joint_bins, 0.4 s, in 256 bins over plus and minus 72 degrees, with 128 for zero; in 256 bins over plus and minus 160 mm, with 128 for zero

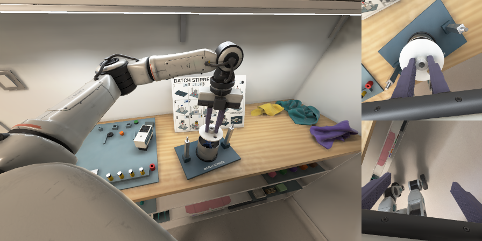R joints 117 62 -85 114 -65 110 -97, 360 -280 1129, 0 0 -100, -43 -90 0, 128. L joints 96 30 -83 88 -86 99 -97, 497 131 1021, 1 0 -100, 40 -92 1, 25. Torso joints 375. Base. Head 33 40. Camera 141 46 1354, 64 42 -64, 54 -84 0

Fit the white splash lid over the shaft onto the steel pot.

128 128 128 128 128 128 128 255 121 129 125 131 123 121 129 1 129 128 128 128 128 128
